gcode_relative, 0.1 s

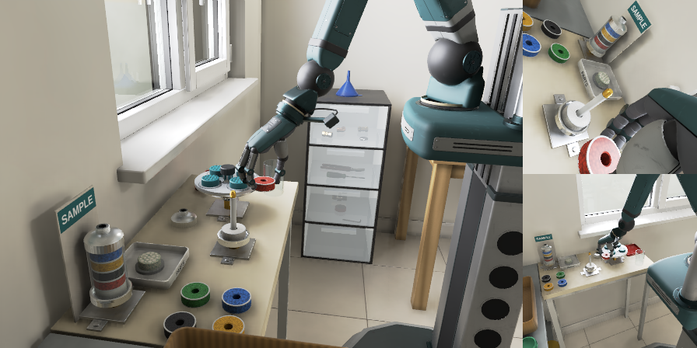R 448 251 946, 5 -6 -100, 79 61 0, 41, tips 16 17 125, 22 73 125, 4 74 125. Base. Camera 281 1068 1281, 19 -91 -36, -98 -21 1

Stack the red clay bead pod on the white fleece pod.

G91 G1 X8.0 Y15.3 Z10.0 A0.0 B0.0 C0.9 S26.8
